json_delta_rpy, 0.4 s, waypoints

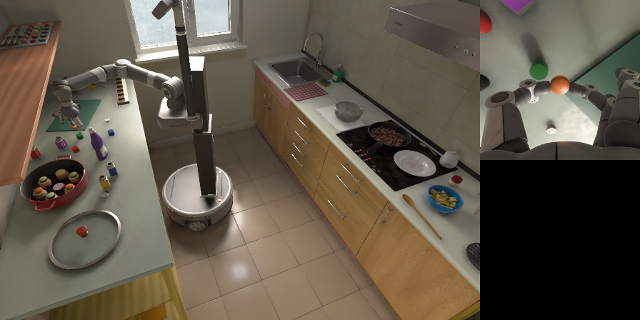R 692 116 56, 11 -1 -99, 76 -64 9, 30, tips 0 -28 158, 30 106 170, 0 25 160, -30 106 171. Base. Camera -294 1589 1122, -3 -73 -68, -100 4 0

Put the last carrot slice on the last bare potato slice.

{"arm": {"position": {"x": -34.0, "y": 140.2, "z": 40.7}, "rotation": {"roll": -4.5, "pitch": -7.9, "yaw": 17.3}, "grip": 0.10, "thumb": {"thumb_x": 0.0, "thumb_y": 1.9, "thumb_z": -0.6}, "index": {"index_x": 0.0, "index_y": -0.1, "index_z": 0.0}, "middle": {"middle_x": 0.0, "middle_y": -3.8, "middle_z": -1.6}, "ring": {"ring_x": 0.0, "ring_y": 0.3, "ring_z": -0.4}}}
